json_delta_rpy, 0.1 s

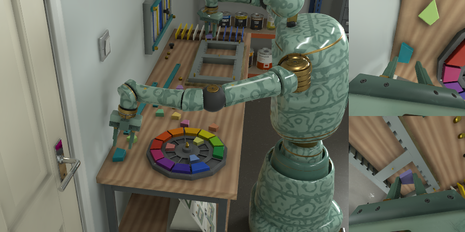R 490 -512 152, 0 -1 -100, 92 -38 0, 32. L 705 423 61, 15 16 -97, -98 -9 -17, 47. Base. Camera 275 1638 973, 16 -83 -53, -98 -19 -1

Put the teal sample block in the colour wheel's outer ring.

{"right": {"grip": 0.17}, "left": {"position": {"x": 3.5, "y": -0.3, "z": -1.8}, "rotation": {"roll": 0.3, "pitch": -0.4, "yaw": -0.7}}}
